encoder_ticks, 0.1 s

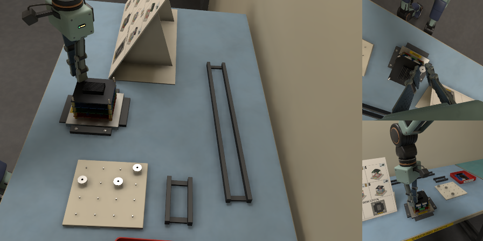R joints -43 7 -16 115 2 59 162, 377 182 99, 0 0 -100, -68 73 0, 17. Torso joints 225. Base. Camera 585 -500 675, 6 68 -73, 100 1 9
1559,2129,1863,3353,2074,2716,3896,17,225,0,0,2048

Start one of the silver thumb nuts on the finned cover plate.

1563,2131,1867,3352,2074,2715,3852,10,225,0,0,2048
